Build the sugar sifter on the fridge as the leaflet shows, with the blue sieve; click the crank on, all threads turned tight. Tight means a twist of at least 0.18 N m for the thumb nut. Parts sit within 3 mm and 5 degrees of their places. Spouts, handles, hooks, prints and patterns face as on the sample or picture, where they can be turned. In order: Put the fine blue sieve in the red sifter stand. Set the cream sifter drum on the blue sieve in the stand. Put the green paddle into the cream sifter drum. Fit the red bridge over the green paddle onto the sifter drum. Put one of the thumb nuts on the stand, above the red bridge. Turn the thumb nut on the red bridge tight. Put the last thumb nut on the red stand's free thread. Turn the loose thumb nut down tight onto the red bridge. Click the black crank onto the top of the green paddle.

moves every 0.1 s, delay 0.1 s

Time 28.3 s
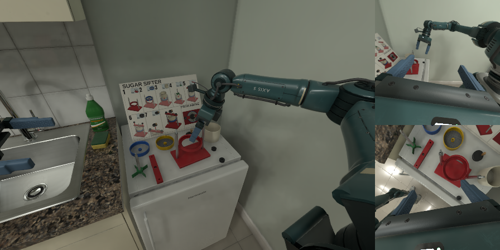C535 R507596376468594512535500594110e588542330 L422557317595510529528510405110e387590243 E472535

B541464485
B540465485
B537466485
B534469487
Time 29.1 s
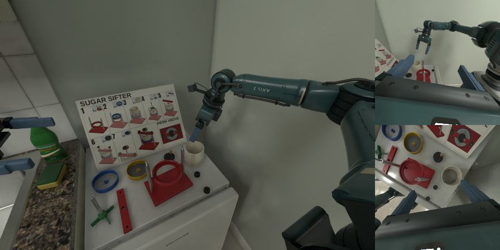C535 R507596376468594512535500594110e587542328 L422557317595510529528510405110e386589240 E472535

B509492496
hold
hold
hold
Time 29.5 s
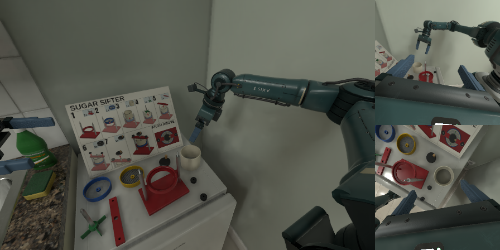C535 R507596376468594512535500594110e586542327 L422557317595510529528510405110e386589239 E472535

hold
hold
E504502
E523510
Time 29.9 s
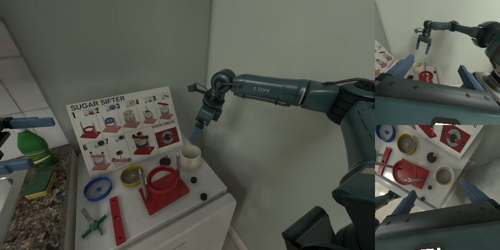C535 R507596376468594512535500594110e586542327 L422556317595510529528510405110e386589239 E472535

E550521
E570530
E570530
E548521
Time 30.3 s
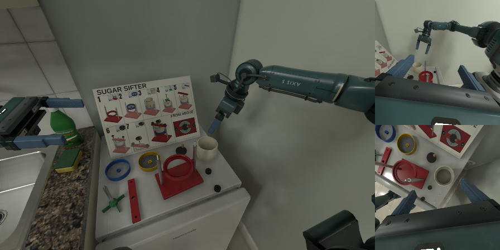C539 R531595373470594517550500587110e601541312 L438555329599510513512510401110e389588258 E482539

hold
hold
hold
hold
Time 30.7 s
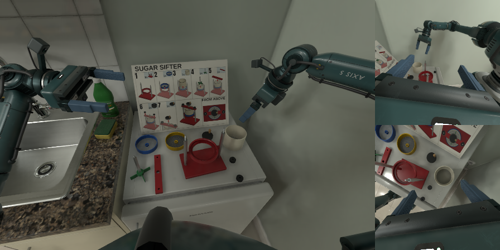C543 R553594366474594522563500577110e613540294 L454554338599510497496510401110e394587276 E491543

hold
hold
L500504501499499502460
L501509503497498504460
L502516506495497507460
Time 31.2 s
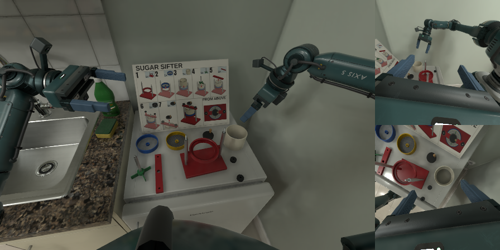C543 R554594366474594522564500577110e613540293 L455556338599513497496508400099e394587276 E492543

L502523508493495510460
L503528509492494513460
L503530510491494514460
L502531510491493514460
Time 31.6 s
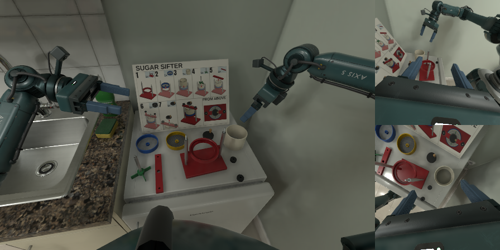C543 R554594366474594522564500577110e613540294 L456567342595530503504496400063e392585275 E492543

L502531510491493514462
L502530510491493514500
L502530511491492514500
L502531510492490513500
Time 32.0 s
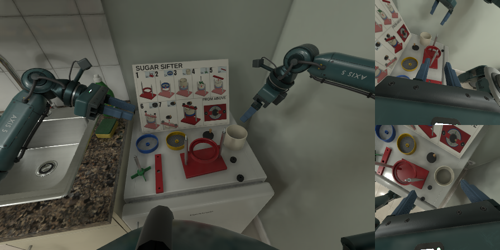C543 R554594366474594522564500577110e613540293 L457581347586551507517484403027e391582277 E492543

L501531510493490513500
L501530510494490513500
L501529510494489513500
L501529510494488512500
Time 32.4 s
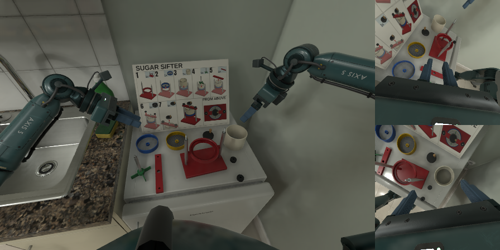C543 R554594366474594522564500577110e613540293 L458594351573567514536480409025e392582278 E492543

L501529510495488512500
L501529511496488512500
L501528511496487511500
L501528510497487511500e510506504
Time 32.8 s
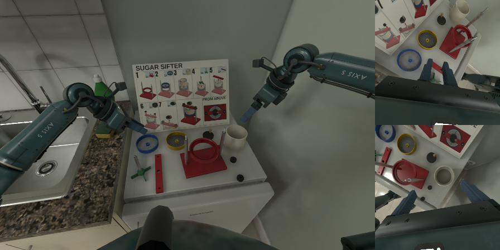C543 R554594366474594522564500577110e613540293 L458607356556580521556482419025e394582280 E492543

L500529510498486511500
L501529510498486511500
L500528511499486511500
L501528510499486510500
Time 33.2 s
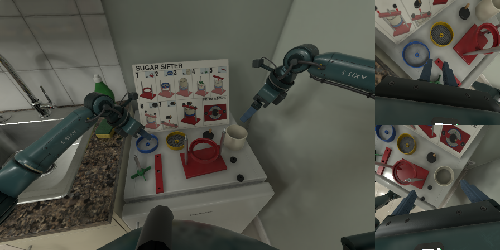C543 R554594366474594522564500577110e613540293 L458620360536589528574491433025e399584282 E492543

L501527509499487509500
L501525509499490508500
L501521508499493506500
L501514505500496503500
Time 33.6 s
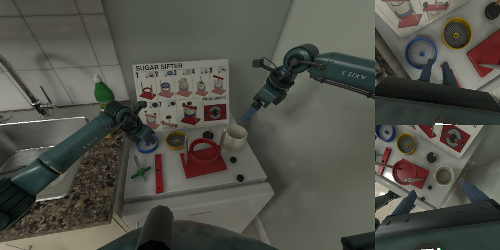C543 R554594366474594522564500577110e613540294 L459630364522593531583498445025e404586284 E492543

L501508503
L501504501
hold
hold
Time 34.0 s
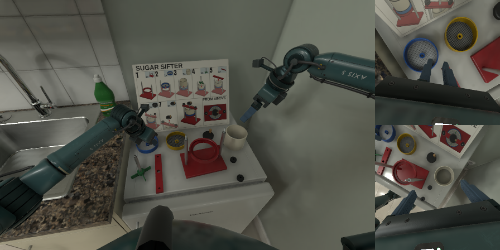C543 R554594366474594522564500577110e613540293 L459633365520593532585500447025e407587285 E492543

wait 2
L500505499500499501500
L500511498
L501514499
L502514502
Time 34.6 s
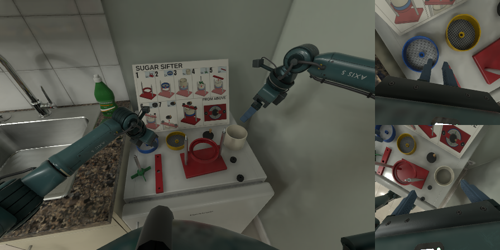C543 R554594366474594522564500577110e613540293 L459637364519593532585501448025e407588285 E492543

L503514503
L503513504
L502511504
L501508503500500500475
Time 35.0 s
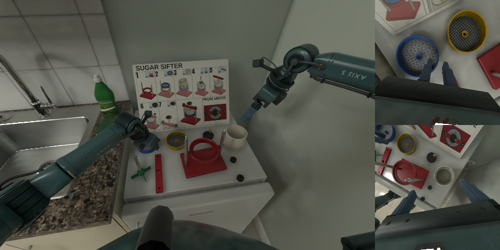C543 R554594366474594522564500577110e613540293 L460643366519593532585500448025e410589285 E492543

L501506502
L501503501
hold
L500500500
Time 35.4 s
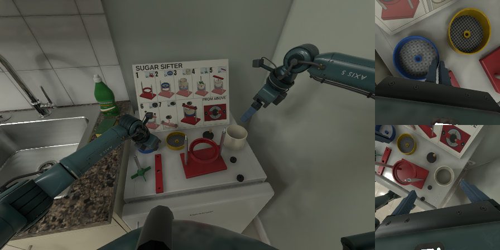C543 R554594366474594522564500577110e613540293 L460645366519593532585500448003e411590285 E492543

hold
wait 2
L500496500
L501491501
L505482504500499500500
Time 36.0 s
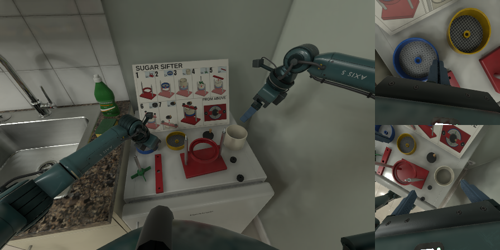C543 R554594366474594522564500577110e613540293 L460643366519593532585500448003e411589286 E492543

L511475508500498500500
L519469514500497500500
L524465519500495500500
L528464522500494500500
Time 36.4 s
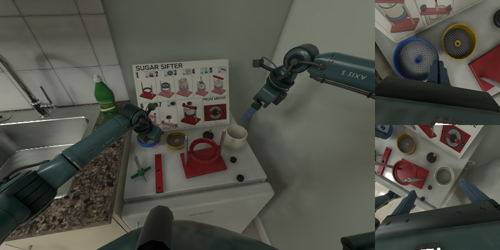C543 R554594366474594522564500577110e613540294 L465634370518593532587500450003e414585290 E492543

L531465522500494500500
L533468520500494501500
L535472515500494501500
L539480506500495500500
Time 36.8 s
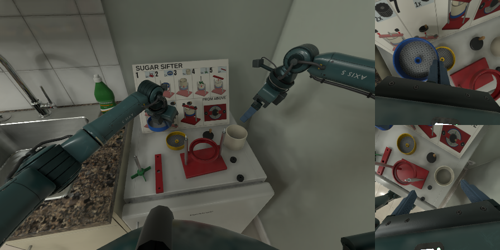C543 R554594366474594522564500577110e613540293 L481617380514593533591500459003e433573301 E492543

L544489497501495500500
L547495490501494500500
L548499486500494500500
L545500482500494500500e528494499
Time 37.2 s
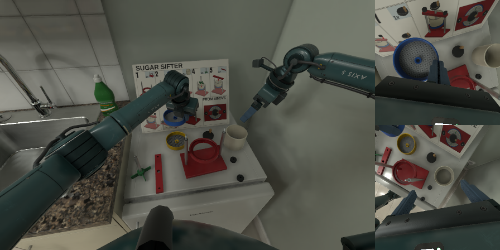C543 R554594366474594522564500577110e613540293 L498613379512593535594500466003e444570302 E492543

L541500476500494500500e518493499
L533500467500495499500e508500500
L526501460500495499500
L520502457500495500500
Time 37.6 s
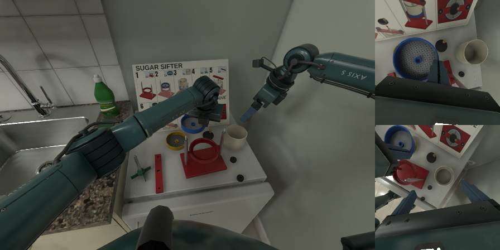C543 R554594366474594522563500577110e613540293 L517613366509593536597500476003e452569301 E492543

L516503457500495500500e497507498
L512507466499496500500e498503499
L508510477499497500500
L504511488
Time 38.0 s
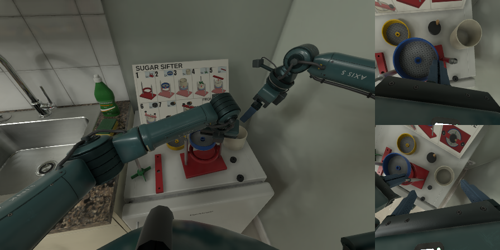C543 R554594366474594522563500577110e613540294 L523615349506593537598500482003e451572300 E492543

L501509496
hold
L500501500
L500500500
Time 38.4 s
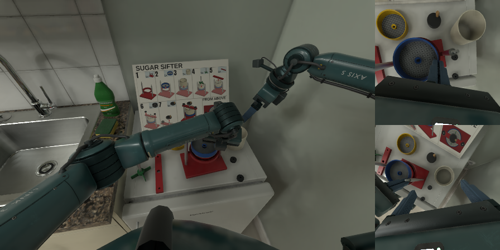C543 R554594366474594522564500577110e613540293 L524618347506593536599500483003e451574300 E492543

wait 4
L500502501
L500505502
L500508502
L500509502
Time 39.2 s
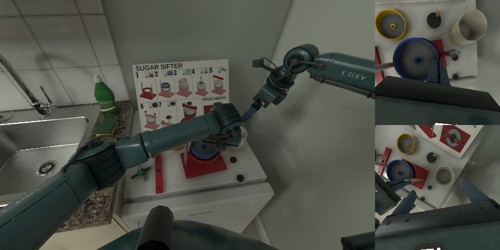C543 R554594366474594522564500577110e613540293 L524620348506593536599500483003e452574300 E492543

L501509502
L501508501
L500507500
L500505500
